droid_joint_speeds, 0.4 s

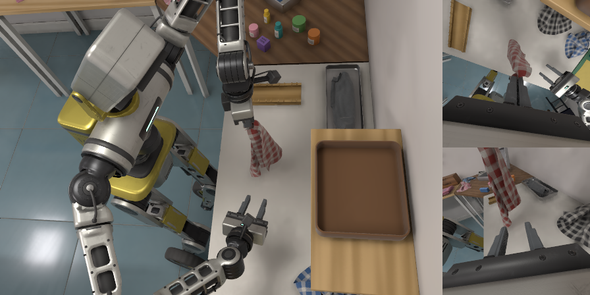R joints 60 57 -85 108 136 -37 -81, 379 -57 165, -3 91 -41, 100 4 0, 36. L joints 145 29 -119 118 132 -72 95, 329 85 357, 4 -3 -100, 41 -91 4, 2. Torso joints 444. Base. Camera 592 -376 1222, -30 38 -88, 92 34 -17

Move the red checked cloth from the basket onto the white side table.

[0.09, -0.18, -0.14, -0.01, -0.08, 0.17, 0.12, 0.71, 0.00, 0.00, 0.00, 0.00, 0.00, 0.00, 0.00, 0.98, 0.000, 0.000, 0.000, 0.000]
